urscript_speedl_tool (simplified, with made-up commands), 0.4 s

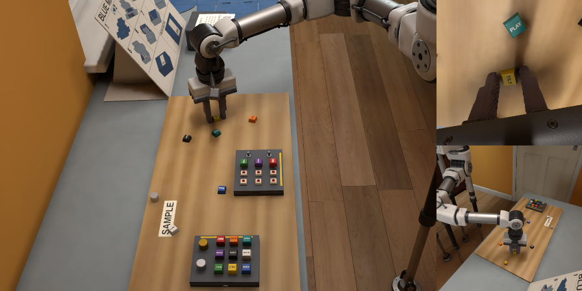R -84 860 1059, 0 100 0, -94 0 -33, 27. Base. Camera 885, -6 67 74, 100 9 0

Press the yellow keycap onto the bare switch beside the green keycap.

speedl(in_tool([0.000, 0.000, 0.000, 0.00, 0.00, 0.00]), a=5)
rq_move(255)
set_base([0.000, 0.000, 0.000])
